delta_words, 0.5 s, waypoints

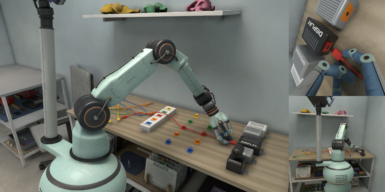R 413 598 873, 52 77 -38, -62 64 45, 34, tips 0 28 103, 20 12 146, -20 11 147. Base. Camera 622, -1 37 93, 100 3 0

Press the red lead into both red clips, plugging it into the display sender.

R left 1 down 2 open 1t500499499i500500500m500500499 B500500499
